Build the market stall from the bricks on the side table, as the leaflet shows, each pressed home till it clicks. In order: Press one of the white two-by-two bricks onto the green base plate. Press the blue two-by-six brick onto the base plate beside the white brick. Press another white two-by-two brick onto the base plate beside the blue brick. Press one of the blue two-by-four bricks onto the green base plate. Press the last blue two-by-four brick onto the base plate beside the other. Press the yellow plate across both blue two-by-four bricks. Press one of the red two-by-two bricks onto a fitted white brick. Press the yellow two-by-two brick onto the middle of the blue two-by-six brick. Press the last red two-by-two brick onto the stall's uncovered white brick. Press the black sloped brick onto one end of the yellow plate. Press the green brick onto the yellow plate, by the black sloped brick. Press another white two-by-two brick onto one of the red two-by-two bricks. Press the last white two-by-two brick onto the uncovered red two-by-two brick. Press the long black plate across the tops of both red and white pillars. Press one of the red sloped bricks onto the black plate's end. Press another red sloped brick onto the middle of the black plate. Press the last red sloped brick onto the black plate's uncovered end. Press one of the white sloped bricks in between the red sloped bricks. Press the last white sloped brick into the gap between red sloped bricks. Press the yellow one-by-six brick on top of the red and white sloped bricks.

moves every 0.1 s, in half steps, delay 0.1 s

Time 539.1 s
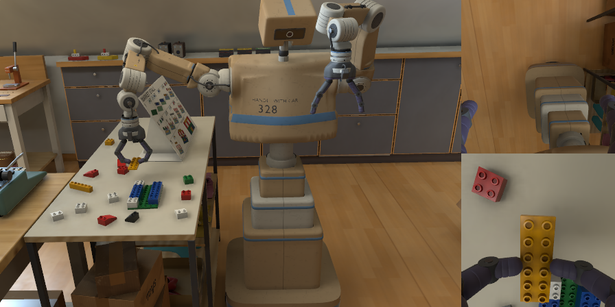C522 R412651598499600501600501503025t500477630i500519631e413560650 L580594566500600500400500501126t500575646i500426647e611529615

R575508393
R571512400
R563514409e546506407
R547516432e535514432
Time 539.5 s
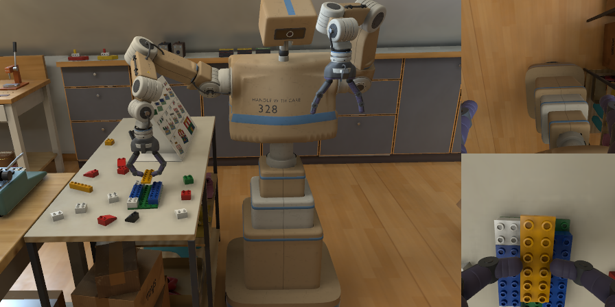C522 R428654575499600501600501503025t500477630i500519631e421556626 L580594566500600500400500501126t500575646i500426647e612529615

R532514456
R517508478
R507504493499498499500
R500500500
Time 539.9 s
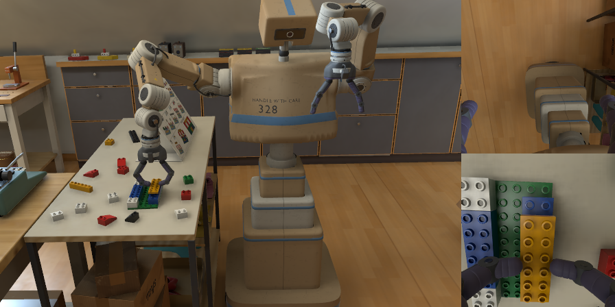C522 R433657567500600501600500503025t500477630i500519631e427559615 L580594566500600500400500501126t500575646i500426647e611529615

hold
hold
hold
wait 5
R502500504
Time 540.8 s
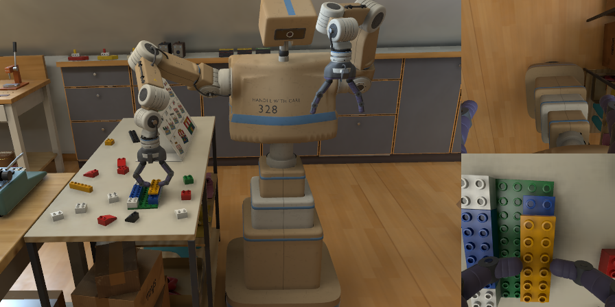C522 R433658567500600500600500504025t500477630i500519631e427559615 L580594566500600500400500501126t500575646i500426647e611529615

R502504504500502500500
R502506504
R501504501500500500500
R501502501
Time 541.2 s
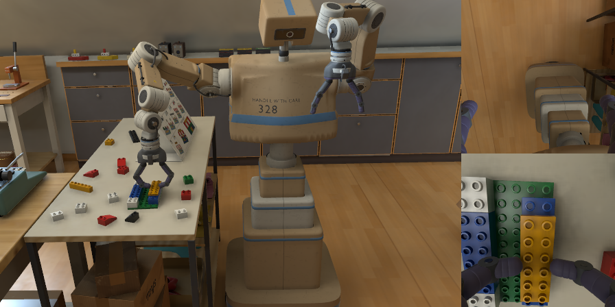C522 R433659567500600501600500503025t500477630i500519631e427560615 L580594566500600500400500501126t500575646i500426647e611529615

R501502501i500493497
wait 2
R501498501t500503499i500495498
R501496501t500501500i500498500
Rt500499500i500501500
R500494503t500496500i500503500
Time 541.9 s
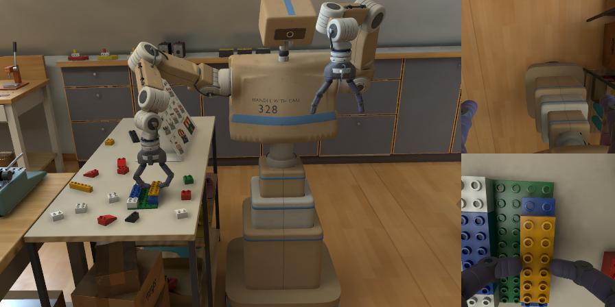C522 R433659567500600501600499503025t500477630i500519631e427560615 L580594566500600500400500501126t500575646i500426647e611529615

Rt500494500i500506500
R503492503t500497500i500507500
R503480503i500505500
R503470503t500501500
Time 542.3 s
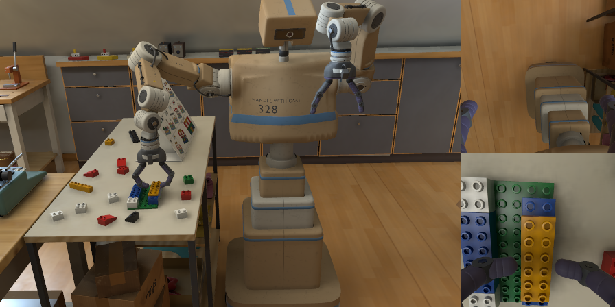C522 R433659567501600501600499503036t500472630i500525631e427560615 L580594566500600500400500501126t500575646i500426647e611529615

R500468503t500501500
R499472501499500501500
R499482501
hold
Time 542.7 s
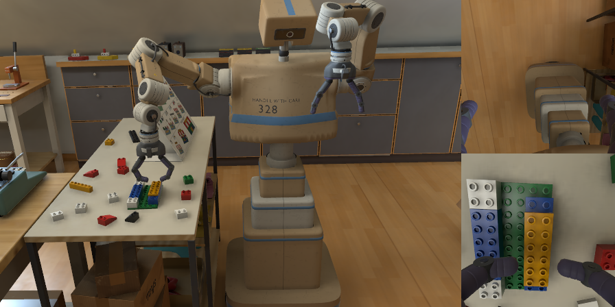C522 R433653567500600500600500503036t500473630i500526631e427557617 L580594566500600500400500501126t500575646i500426647e611529615

hold
hold
Rt500503501i500497502
Rt500502502
hold
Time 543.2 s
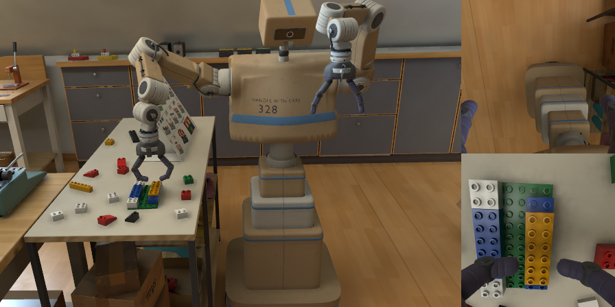C522 R433653567500600500600500503034t500475631i500525632e427556617 L580594566500600500400500501126t500575646i500426647e611529615

Rt500502502i500497501
Rt500502502i500497501
Ri500497501
Rt500502502i500497501
Ri500497501
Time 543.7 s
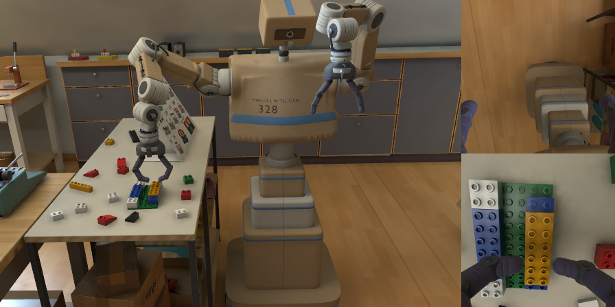C522 R433653567500600500600500503028t500477634i500521634e427556617 L580594566500600500400500501126t500575646i500426647e611529615

Rt500502502i500497501
Rt500502502i500497501
Ri500497501
Rt500502501i500497501
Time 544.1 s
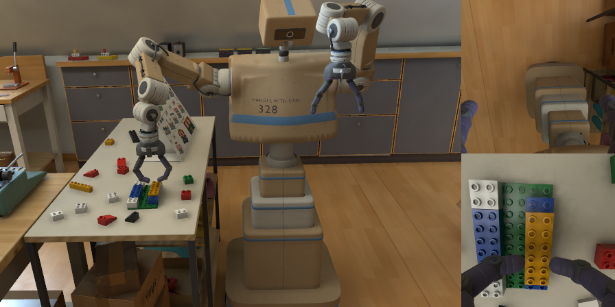C522 R433653567500600500600500503022t500479636i500518635e427556617 L580594566500600500400500501126t500575646i500426647e611529615

Rt500511501i500487503
Rt500511501i500487503
Rt500512501i500487503
Rt500512499i500494504
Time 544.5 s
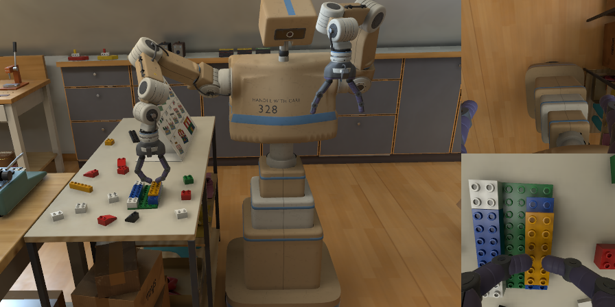C522 R433653567500600500600500503004t500488638i500509638e427556617 L580594566500600500400500501126t500575646i500426647e611529615

Rt500508500i500500505
Rt500505501i500502505
R501498501t500501503
R501506501t500499504
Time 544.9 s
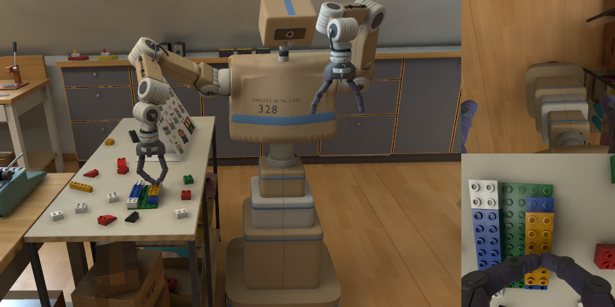C522 R433653567500600500600500503000t500495640i500509645e427556617 L580594566500600500400500501126t500575646i500426647e611529615

R503512503t500497504
R503512503t500497503
R500516503i500499501
R499520504t500497502
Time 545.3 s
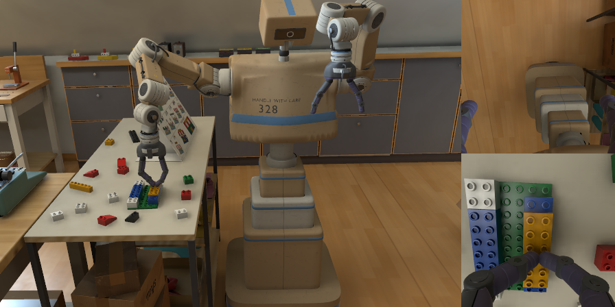C522 R433654567500600500600500503000t500493645i500508646e427557616 L580594566500600500400500501126t500575646i500426647e611529615

R499526504t500495503i500500502
R499532504t500494504i500500503
R499534504t500493505i500501504
R497534506t500492505i500503505
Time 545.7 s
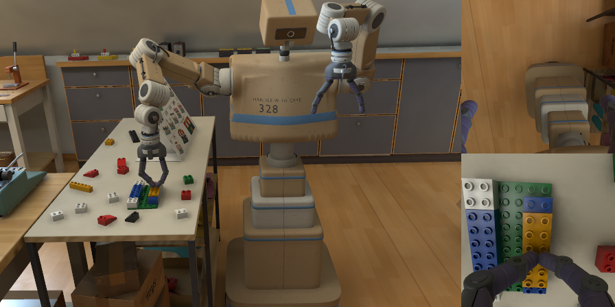C522 R433655567500600499600500503000t500493645i500507646e427558616 L580594566500600500400500501126t500575646i500426647e611529615

R497532506t500492505i500505505
R496524504
R495512503
R493502502
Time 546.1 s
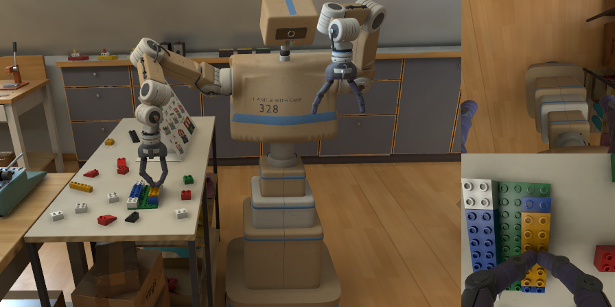C522 R434654567499600500600501503000t500492647i500505647e427557616 L581595566500600500400500501126t500575646i500426647e611530614

R495494503t500499498i500504498
R497488503i500507497
R502482504t500504496i500507497
R504484504t500501499i500501499
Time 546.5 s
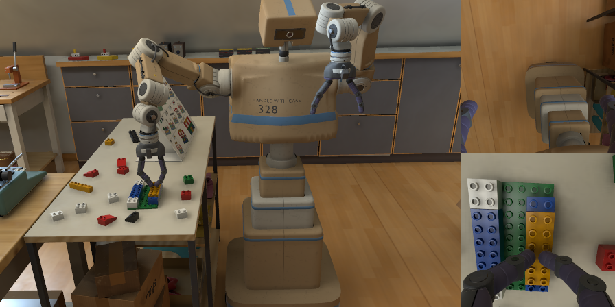C522 R432653567500600500600500503002t500490646i500509647e427557617 L580594565500600500400500501126t500575646i500426647e611530615

Ri500497500
R501494501t500500501
Ri500497501
Rt500500501i500499501
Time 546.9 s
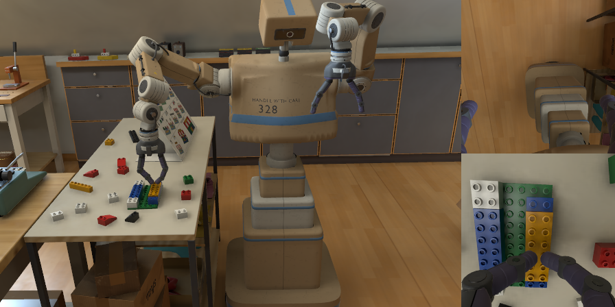C522 R433652567500600500600500503002t500491645i500510646e427556617 L580594566500600500400500501126t500575646i500426647e611529615

Rt500491504i500508504
Rt500470506i500530506
Rt500449503i500551503
Rt500448497i500554497
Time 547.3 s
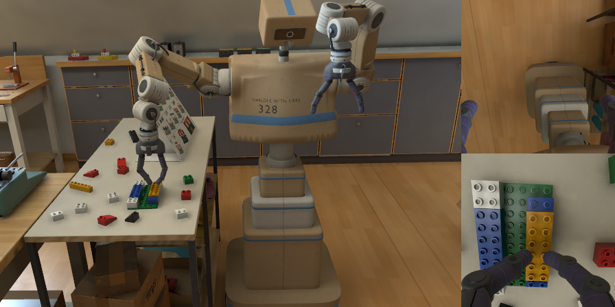C522 R432652567500600500600500503022t500480650i500519651e427556617 L580594566500600500400500501126t500575646i500426647e611529615

Rt500466494i500539493
Rt500482494i500520494
Rt500492497
Rt500496499
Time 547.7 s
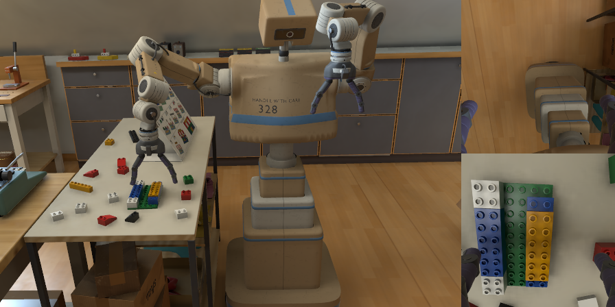C522 R432652567500600500600500503126t500428647i500571648e427556617 L580594566500600500400500501126t500575646i500426647e611529615

Rt500500501
Rt500507501i500494500
R503492503t500513500i500488500
R506486503i500488500
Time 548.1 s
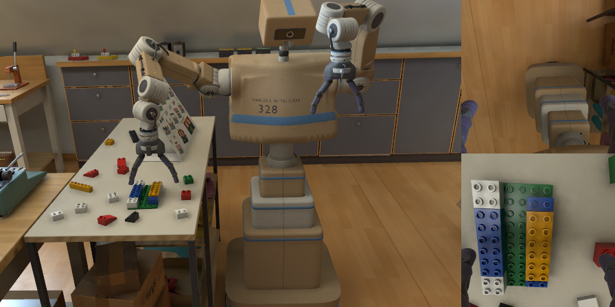C522 R432652567500600500600500503126t500426647i500572647e427556617 L580594566500600500400500501126t500575646i500426647e611529615

R518482500t500509499i500489500
R534484498t500507500i500489500
R547490496500498500500t500506500i500489500
R555494496t500506500i500489500
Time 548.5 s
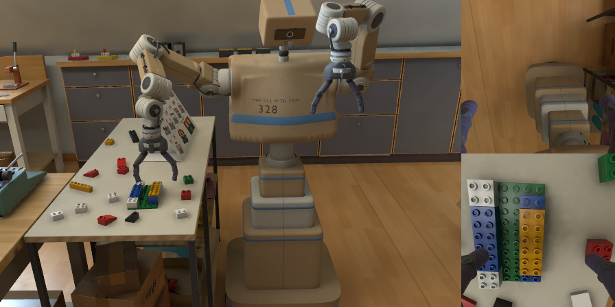C522 R436649567500600500600500503100t500441646i500557647e429554617 L580594566500600500400500501126t500575646i500426647e611529615

R561496495500498500500t500506500i500489500e519502476
R561498495t500507500i500489500e513512474
R558498495501498499500t500508500i500489500e516510474
R555500496t500508500i500495500
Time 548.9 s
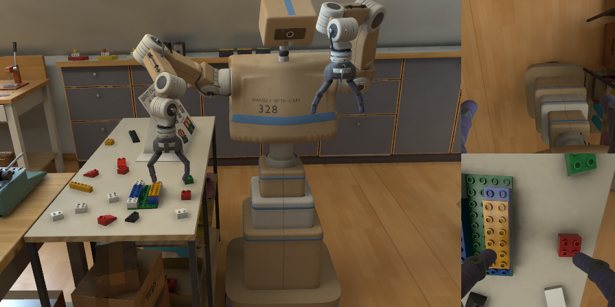C522 R448649565499600500600501504078t500448646i500543647e432554613 L580594566500600500400500501126t500575646i500426647e611529615

R545504498t500508500i500495500
R533510500499498499500t500508500
R518518500t500504500i500499500
R509520502t500504499i500489498
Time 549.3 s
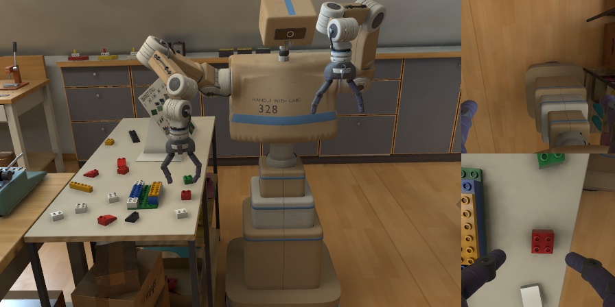C522 R458650564500600500600500505061t500459646i500536647e436555609 L580594566500600500400500501126t500575646i500426647e611529615

R503516503t500504500i500499500
R501512501t500507499i500491498
R501504501t500502500i500505500
hold
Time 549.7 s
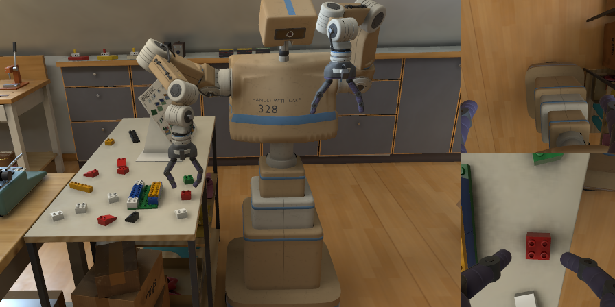C522 R458655564500600500600500506050t500464646i500531646e436557607 L580594566500600500400500501126t500575646i500426647e611529615

Ri500506501
hold
Rt500499500
hold
R501500501t500505500i500495500
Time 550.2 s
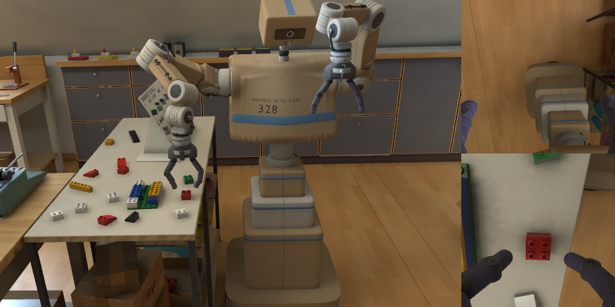C522 R458655564500600500600500506055t500464646i500536647e436557607 L580594566500600500400500501126t500575646i500426647e611529615

R501514501t500505500
R501528501t500505500i500495500
R501528501t500505500i500495500
R503520503t500505500i500495500
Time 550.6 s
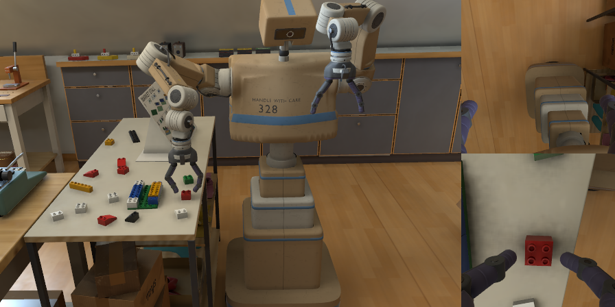C522 R458659564500600500600500506045t500469646i500531647e436559606 L580594566500600500400500501126t500575646i500426647e611529615

R502510504t500505500i500495500
R502502504t500504500i500495500
Rt500504500i500495500
Rt500504500i500495500
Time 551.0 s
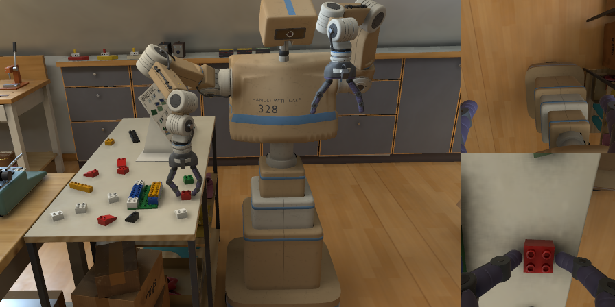C522 R458662564500600500600500506033t500475646i500525647e436561605 L580594566500600500400500501126t500575646i500426647e611529615

Rt500504500i500495500
Rt500503499i500494498
Rt500512496i500482493
R501498501t500520491i500470486
Rt500523490i500467484
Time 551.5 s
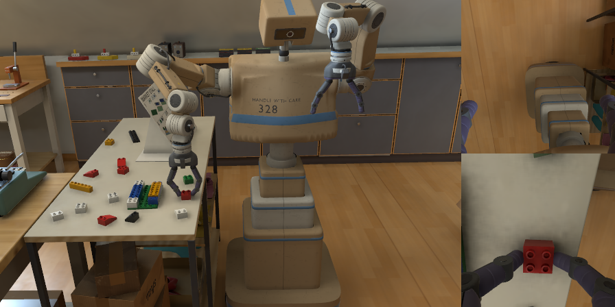C522 R458662564500600500600500506027t500478646i500522646e436561605 L580594566500600500400500501126t500575646i500426647e611529615

Rt500523490
R499492504
R481476512
R457456521
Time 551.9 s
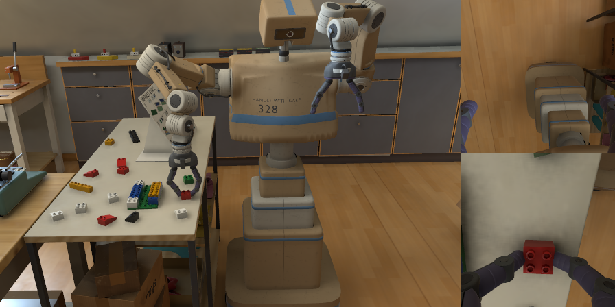C522 R458662564500600500600500506025t500479645i500521646e436560605 L580594566500600500400500501126t500575646i500426647e611529615

R427436534500502500500
R400428545
R389446551501502501500
R389470551e454512566
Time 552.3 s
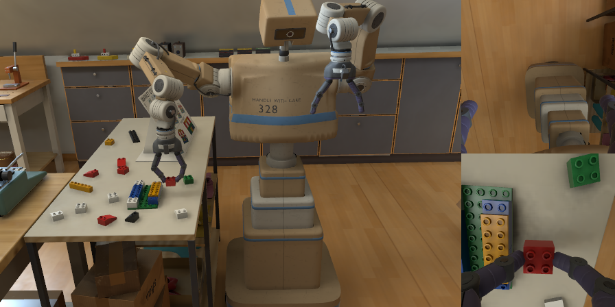C522 R443650571501600499600499505025t500479645i500521646e426556619 L580594566500600500400500501126t500575646i500426647e611529615

R400498545500502503500e460526550
R413518540
R439528529
R464526519503502503500
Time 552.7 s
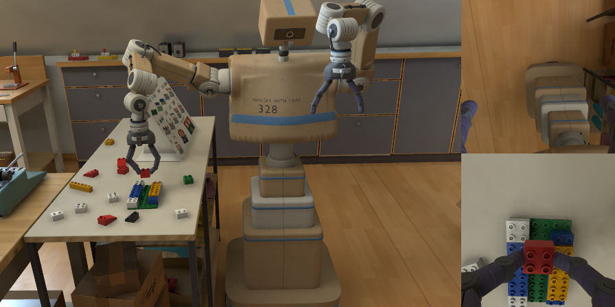C522 R421649580501600499600499504025t500479645i500521646e417560632 L580594566500600500400500501126t500575646i500426647e611529615

R484514509
R496504504
R500498503499500501500
hold
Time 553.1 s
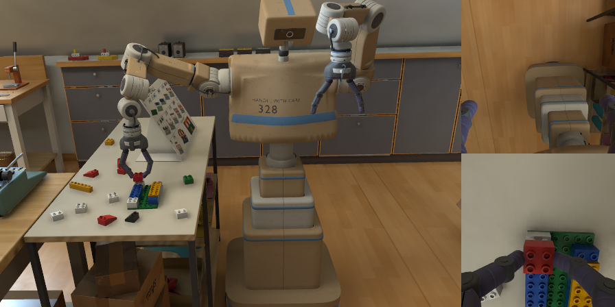C522 R416653582500600501600500503025t500479645i500521646e415562633 L580594566500600500400500501126t500575646i500426647e612529615

hold
hold
R503502503
R503506503
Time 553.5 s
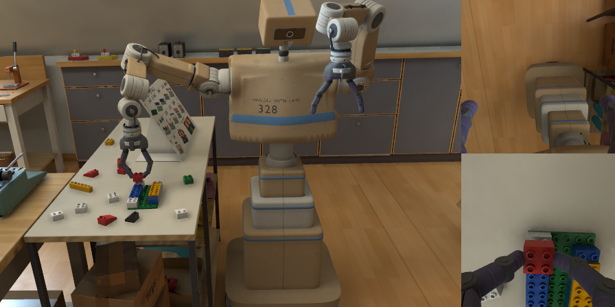C522 R416653582500600500600500503025t500479645i500521646e415563633 L580594566500600500400500501126t500575646i500426647e611529615

R503508503
R503506503
R503506503
R502510504
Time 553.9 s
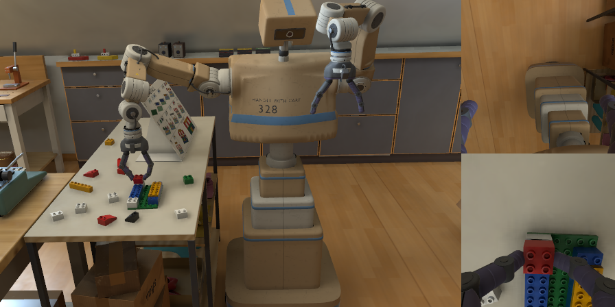C522 R416655582500600500600500503025t500479645i500521646e415563633 L580594566500600500400500501126t500575646i500426647e611529615

R502514504
R502514504
R504510504
hold
R502502504
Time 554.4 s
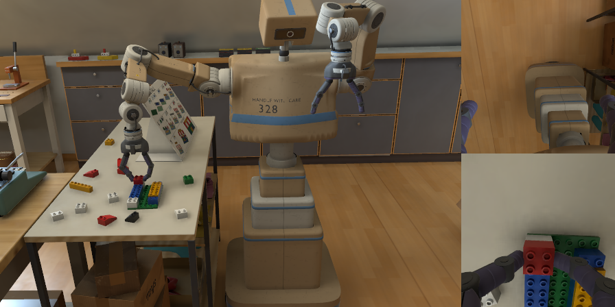C522 R416656582500600500600500503025t500479645i500521645e415564632 L580594566500600500400500501126t500575646i500426647e611529615

R500496503
R502496504501500501500
hold
hold
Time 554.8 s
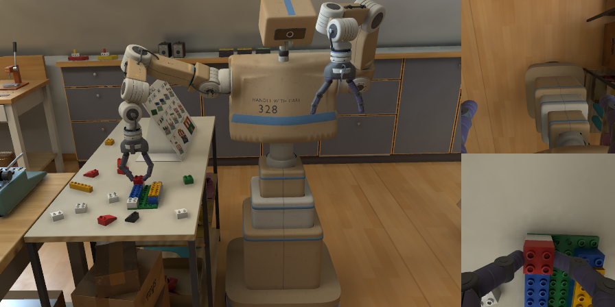C522 R416656582499600500600501503025t500479645i500521645e415564632 L580594566500600500400500501126t500575646i500426647e611529615

hold
R501496501t500512496i500483494
R501494501t500500499i500499500
Rt500498500i500502500
R501492501t500496500i500504500
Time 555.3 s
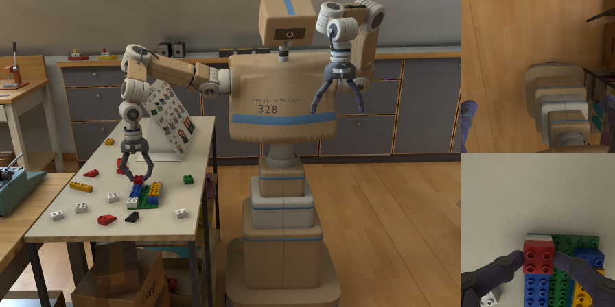C522 R416656583499600501600501503027t500478645i500522646e415564632 L580594566500600500400500501126t500575646i500426647e611529615

R500482503t500490500i500510500
R495468509500504500500t500487500i500513500
R473456530500516500500t500491501i500510501e499480531
R450450552500528500500e501466552
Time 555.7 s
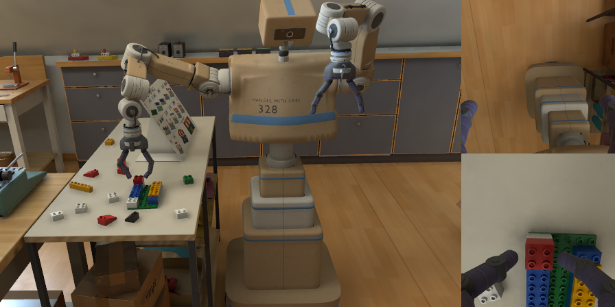C522 R415652583499600500600501502046t500468645i500530646e415562634 L580594566500600500400500501126t500575646i500426647e611529615

R432452573499538501500i500501500e503464565
R423464589500546500500e504470568
R420480598500548500500e499486567
R423490600501548501500e496500564
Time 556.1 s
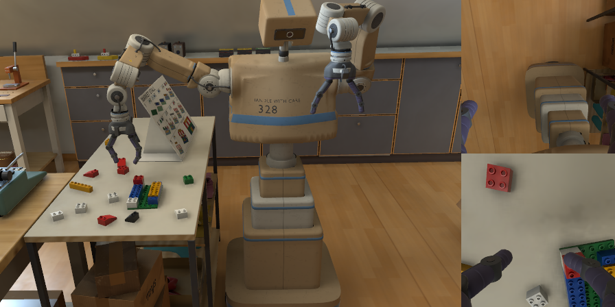C522 R402644597500600500597500475054t500464646i500535646e415556648 L580594566500600500400500501126t500575646i500426647e611529615

R428496604501550501500e499504561
R434496607501550501500
R437496612501550501500
R441496611501548501500
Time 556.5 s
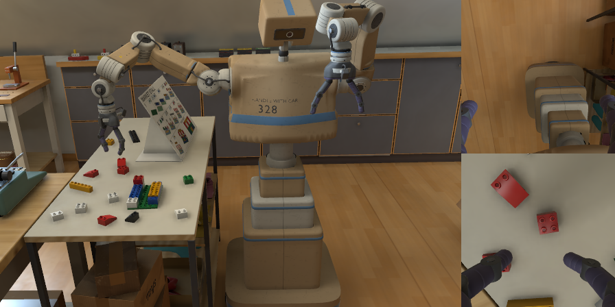C522 R385643619501600499581499442054t500464646i500535646e415556664 L580594566500600500400500501126t500575646i500426647e611530615

R446496611503548503500
R451498615503548503500
R457500617501548501500
R458504621500550500500
